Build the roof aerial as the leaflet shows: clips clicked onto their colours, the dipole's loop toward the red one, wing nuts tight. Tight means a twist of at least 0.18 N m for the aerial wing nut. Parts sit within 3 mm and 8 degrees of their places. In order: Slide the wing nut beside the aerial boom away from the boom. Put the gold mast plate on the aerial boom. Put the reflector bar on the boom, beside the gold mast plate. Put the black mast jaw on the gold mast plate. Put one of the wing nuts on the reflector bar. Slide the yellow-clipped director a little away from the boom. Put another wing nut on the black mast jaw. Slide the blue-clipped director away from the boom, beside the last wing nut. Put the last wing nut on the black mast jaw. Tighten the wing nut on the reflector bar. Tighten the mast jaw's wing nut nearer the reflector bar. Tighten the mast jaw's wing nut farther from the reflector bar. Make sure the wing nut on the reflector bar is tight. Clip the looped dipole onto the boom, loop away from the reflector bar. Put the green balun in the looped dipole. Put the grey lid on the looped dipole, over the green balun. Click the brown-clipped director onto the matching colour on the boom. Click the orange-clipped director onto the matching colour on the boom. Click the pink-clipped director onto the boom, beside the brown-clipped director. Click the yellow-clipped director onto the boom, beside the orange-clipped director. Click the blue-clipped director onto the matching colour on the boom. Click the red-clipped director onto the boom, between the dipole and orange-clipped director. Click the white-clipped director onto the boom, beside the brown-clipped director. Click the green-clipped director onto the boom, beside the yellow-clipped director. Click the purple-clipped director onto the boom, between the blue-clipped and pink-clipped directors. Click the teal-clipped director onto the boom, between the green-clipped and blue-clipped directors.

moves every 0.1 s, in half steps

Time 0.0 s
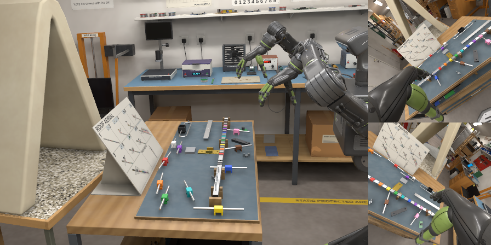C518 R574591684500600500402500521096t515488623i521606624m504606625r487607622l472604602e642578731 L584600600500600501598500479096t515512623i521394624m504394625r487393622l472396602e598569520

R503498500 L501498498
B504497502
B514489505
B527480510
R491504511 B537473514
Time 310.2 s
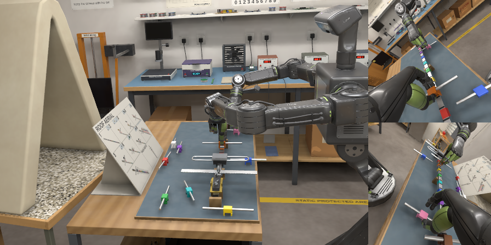C518 R557656705500600500459500409032t515524625i524570625m506570625r490540566l479539559e637595724 L533647631500600500485500401014t515469624i524440625m506439625r490458556l478459551e549594535

L500498497503498500500
L500500494503496500500
L501504496501496498500
L503506497
L501508498
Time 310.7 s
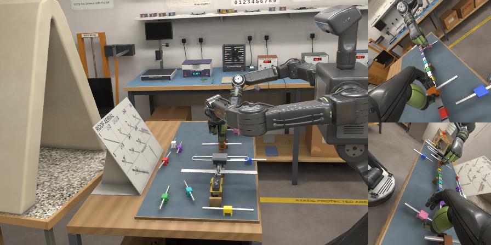C518 R557656705500600500459500409032t515524625i524570625m506570625r490540566l479539559e637595724 L533648630501600502488502401014t515469624i524440625m506439625r490458556l478459551e549595533

L501508498
L501508498
L503508497
L503508497
L503508497
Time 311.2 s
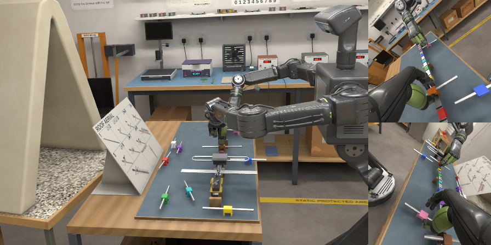C518 R557656705500600500459500409032t515524625i524570625m506570625r490540566l479539559e637595724 L533651630501600502488502401014t515469624i524440625m506439625r490458556l478459551e549597534

L501508498
L501510498
L501514498
L503518497e500504503
L503522497
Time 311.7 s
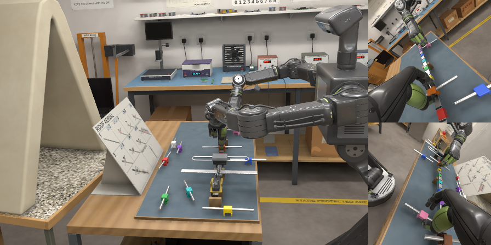C518 R557656705500600500459500409032t515524625i524570625m506570625r490540566l479539559e637595724 L533652631501600502488503401014t515469624i524441625m506440625r490458556l478459551e549597534

L503524497
L501528496
L500498497500500500500
hold
hold
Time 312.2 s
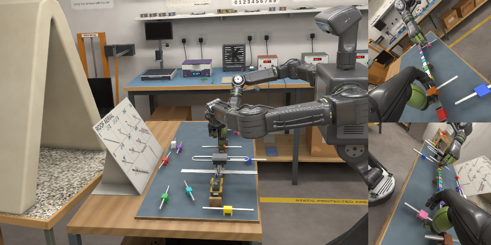C518 R557656705501600500459500409032t515524625i524570625m506570625r490540566l479539559e637595724 L532652631501600502488502401014t515470624i524441625m506441624r490458556l478459551e549597534

L503498497500500500500
hold
hold
L503498497
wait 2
R504508498 L503496497t501487497i499506499m500505498
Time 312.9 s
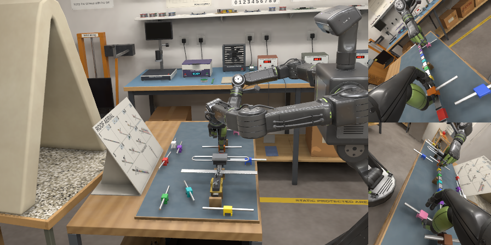C518 R557656705500600500459500409032t515524625i524570625m506570625r490540566l479539559e637595724 L533652631501600502488502401014t515470624i524441625m506440624r490458556l478459551e549597534

R505520497500498503500 L503494497t501500500i500501500m500501500
R505524497 Lt500502500i500498500m500498500
R504520498 L501494496t500504500i500496500m500496500
R503510497 L501482496t500505500i500493500m500493500r500501502l500501502
L501468498t500503500i500493500m500493500r500503503l500501504
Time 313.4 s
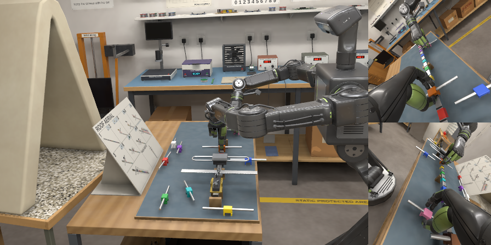C518 R558662705499600500460499409032t515524625i524570625m506570625r490540566l479539559e637596724 L533650630501600502488502401023t515474624i524436625m506436625r490458556l478459552e549596533

L503464500t500501500m500496500r500501506l500501503
R501498498 L504468498i499498500r500501504l501501505
L503480497t500499500r500500503
Lr500500502l501501504
Lr500500502l500500502
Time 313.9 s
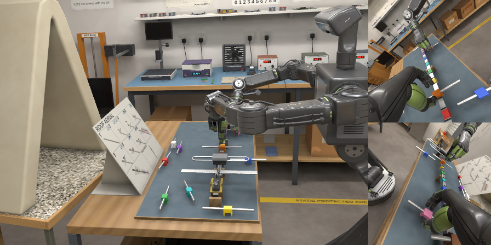C518 R558662705499600500460499408032t515524625i524570625m506570625r490540566l479539559e637596724 L533644630501600502488502401028t515475624i523432625m506432625r490460563l479461559e549594533

Lr500500502
Lr500500502l500500501
Lr500500502
Rt500506500i500495500m500495500 Lt500502500i500498500m500498500
hold
Rt500506500i500495500m500495500
Rt500505500i500495500m500495500
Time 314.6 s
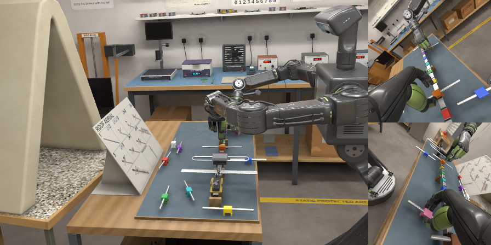C518 R558662705499600500460499408020t515530625i524565625m506565625r490540566l479539559e637596724 L533644630501600502488502401032t515477624i523430625m506430625r490460566l479461560e549594533

Rt500505500i500495500m500495500
Rt500505500i500495500m500495500
Rt500506498i499498499m500498499
Rt501516495i498494498m500494497r500501498l500500498 L501498498
Rt503525490i498489496m500490495r500500497
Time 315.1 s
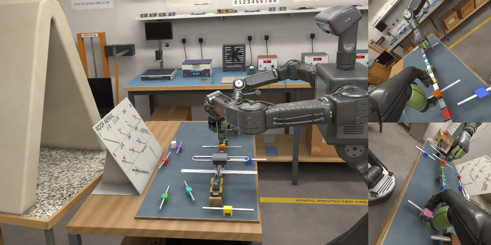C518 R558662705499600500460499408015t515532625i523563625m506563625r490540565l479539558e637596724 L533644630501600502488502401032t515477624i523430625m506430625r490460566l479461560e549594533

Rt503525490i498488496m499488495r500500497l501500497
R507496495t503525490i498486495m499487494r500500497l501501497 L502494491
R514496491r500500497 L502488480
R522496487r500500497l501501498 L499484459
R533496484r500500497l500500498 L497486431500502500500e506490442
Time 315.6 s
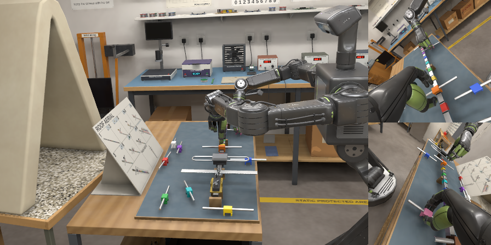C518 R561662703499600500460499408014t515533624i523563625m506562625r490540560l479540554e640595724 L532642625501600502487502401032t515477624i523430625m506430625r490460566l479461560e549593529

R533496484 L495490405e513492418
R526496486r500501497l500500498 L494494388e521500407
R514498491 L495498381500502500500e528502405
R507498495 L494498380
R503490500t502525490r500501499l500501499 L495498381497502500500
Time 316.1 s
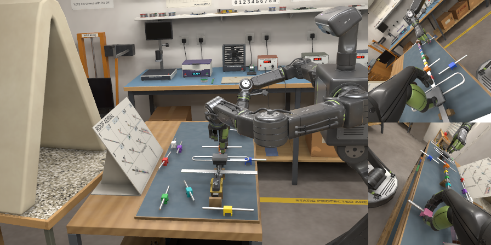C518 R566661701499600500460500409014t515533624i523563625m506562625r490541557l479540552e645594724 L530641594500600502486502401032t515477624i523430625m506430625r490460566l479461560e556592504

R501476498 L495498381
R498458499500498500500 L494498380498502499500
R492436501500492500500r500501499l500501499 L494498380e551500430
R469430508500484500500 L494500380498502499500e554498436
R434444517500474500500 L494500380e553498443
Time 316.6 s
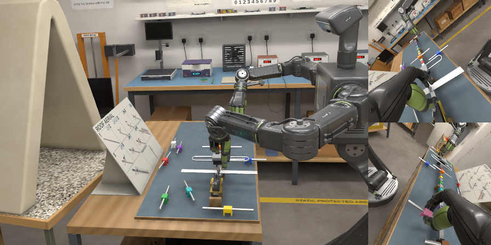C518 R561648702499600499468499405014t515533624i523563625m506562625r490542556l478542551e642592724 L529641561500600502485502401032t515477624i523430625m506430625r490460566l479461560e570594483

R415468521501472498500 L492504381498502499500e553500448
R416490520501474498500 L492504381e548502457
R437504514502482501500 L494506383499502502500e546500463
R468514506502490501500 L497516383e545500467
R489512504 L499528398e533504478
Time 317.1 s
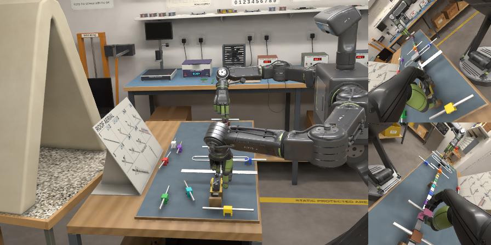C518 R544647706499600500485499401014t515533624i523563625m506562625r490542556l478542551e618596720 L526645529499600501483501401032t515477624i523430625m506430625r490460566l479461560e584594471

R499506502501498498500 L499546422e518510489
L497552455498502499500e504510498
R500500500502500501500 L499542483e497512503
L501524498e497510503
L502508501e499502502
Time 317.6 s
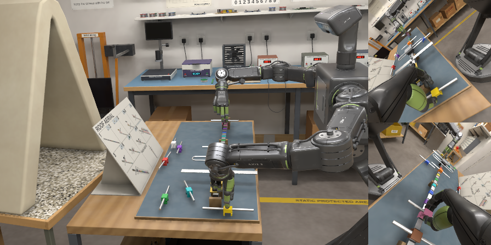C518 R544648706500600500485500401014t515533624i523563625m506562625r490542556l478542551e617597719 L526655521500600501482501402032t515477624i523430625m506430625r490460566l479461560e586596469

hold
hold
hold
L501500498
hold
R502498501
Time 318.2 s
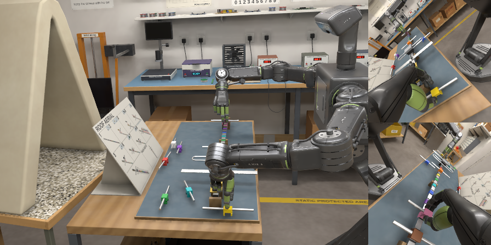C518 R544648707499600500485500401014t515533624i523563625m506562625r490542556l478542551e617597719 L526656521500600501483500402032t515477624i523430625m506430625r490460566l479461560e586596470

hold
hold
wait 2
R506498500499498502500
R506502500
R504506501499500502500
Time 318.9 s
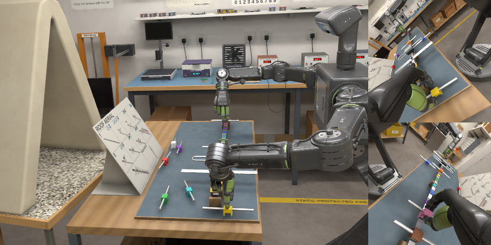C518 R544648707499600500486500401014t515533624i523563625m506562625r490542556l478542551e617597719 L526656521500600501482500402032t515477624i523430625m506430625r490460566l479461560e586596470

R503508500
R503508500
R501508498
R501508498
R501508498
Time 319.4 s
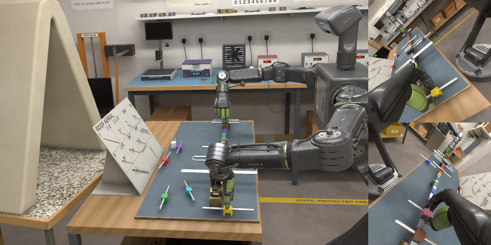C518 R544651707499600499486499401014t515533624i523563625m506562625r490542556l478542551e617598719 L526656521500600500483500402032t515477624i523430625m506430625r490460566l479461560e586596470

R503508500
R503508500
R503510500
R503514500
R502518501
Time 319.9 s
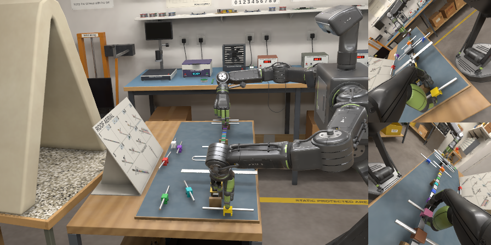C518 R544652707498600499486499401014t515533624i523562625m506562625r490542556l478542551e617598719 L526656521500600501483501402032t515477624i523430625m506430625r490460566l479461560e586596470

R502522501
R503526500
R500500503500500500500
R500498503
hold
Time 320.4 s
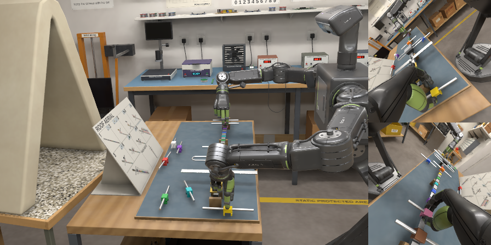C518 R544652707498600499486499401014t515533624i523562625m506562625r490542556l478542551e617599719 L526656521500600501483501402032t515477624i523430625m506430625r490460566l479461560e586596470

hold
hold
hold
R503500500501500498500
hold
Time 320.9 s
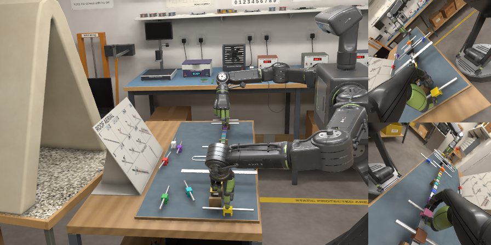C518 R544652707498600500486499401014t515533624i523562625m506562625r490542556l478542551e617599719 L526656521500600501483500402032t515477624i523430625m506430625r490460566l479461560e586596470

hold
R503498500t501513496i499494498m500494498 L502510501
R503496500t500501500i500500501m500499500 L502520504
Rt500498500i500502500m500502500 L503524503
R503494500t500496500i500504500m500504500 L502520501
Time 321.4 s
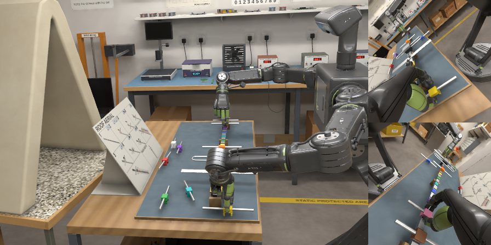C518 R544652707498600500486499401018t515531625i523563626m506563625r490542556l478542551e617598719 L526659521500600501483500402032t515477624i523430625m506430625r490460566l479461560e586597470

R503482500t500494500i500506500m500506500r500499502l500499501 L503512500
R503470500i500505500m500505500r500497503l501498505
R503466500i500502500m500502500r500498506l500499504
R501468498l501498504
R501480498r500500503l500499504
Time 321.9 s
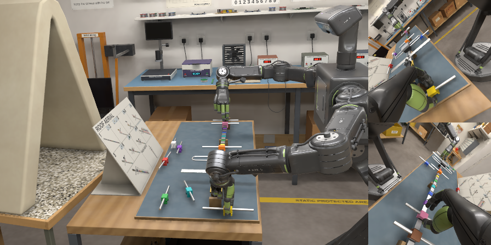C518 R544645707498600500486499401028t515525625i523569625m506568625r490540562l479539556e618597720 L526661522500600500483500402032t515477624i523430625m506430625r490460566l479461560e586598470

Rr500500502l501499504
Rr500500502l500500503
Rr500500502
Rr500500502
hold
Rr500500502 L500498500
hold
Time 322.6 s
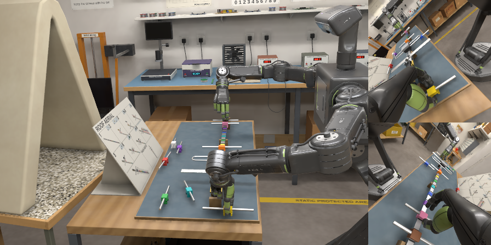C518 R544645707498600500486499401028t515525625i523568625m506568625r490540565l478539559e618596720 L526661522500600500483500402032t515477624i523430625m506430625r490460566l479461560e585598470

L502498501
hold
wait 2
Lt500495500i500505500m500504500
hold
Lt500495500i500505500m500504500
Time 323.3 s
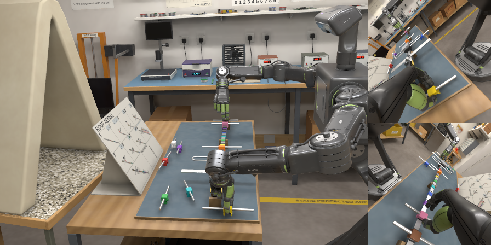C518 R544645707498600500486499401028t515525625i523568625m506568625r490540566l478539559e618596720 L526661522500600501483500402024t515473624i523434625m506433625r490460566l479461560e585598470

Lt500496500i500505500m500504500
Lt500496500i500505500m500504500
Li500505500m500504500
Lt500501500i500501500m500504500
Lt500499500i500501500m501500500
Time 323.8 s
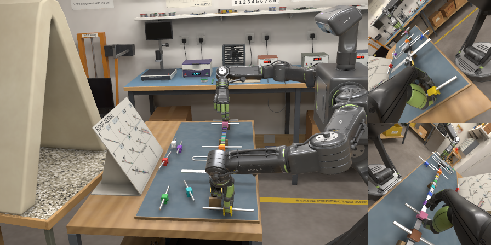C518 R544645707498600500486499401028t515525625i523568625m506568625r490540566l478539559e618596720 L526661522500600501483501402018t515471625i524438626m506438625r490460566l479461560e585598470

Lt501489497i499505498m500503498r500500499l500500499
Lt502479494i499510497m499507497r500500497l500500497
Lt503474490i498513495m499511495l501500497
Lr500500497
L503492500i498514495m500512495r500500497l501499497
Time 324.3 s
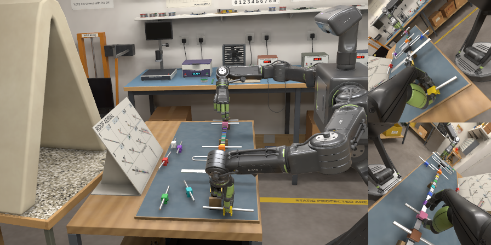C518 R544645707498600500486499401028t515525625i523568625m506568625r490540566l478539559e618596720 L526661522500600500483500402014t515467624i524439625m506438625r491460562l479461557e585598470

L503478500
L501458498m499512495r500500497l500500498
L501438498r500500497l500500498
L503428500
L502426501
